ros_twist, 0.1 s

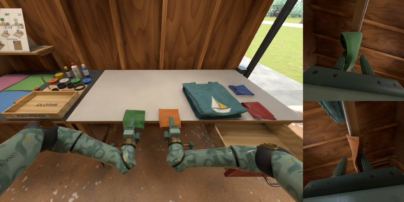R 569 -108 828, 100 0 -10, -10 0 -100, 39. L 562 101 823, 99 -2 -12, 12 2 99, 41. Base. Head 0 40. Camera 180 0 1313, 76 0 -65, 0 -100 0

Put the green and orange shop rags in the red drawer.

right_twist: {linear: {x: -0.005, y: 0.000, z: 0.004}, angular: {x: 0.00, y: 0.00, z: 0.00}}
right_gripper: {position: 0.030}
left_twist: {linear: {x: -0.005, y: -0.004, z: 0.009}, angular: {x: 0.00, y: 0.00, z: 0.00}}
left_gripper: {position: 0.030}
cmd_vel: {linear: {x: 0.000, y: 0.000}, angular: {z: 0.00}}
head: {pan: 0.00, tilt: 0.00}
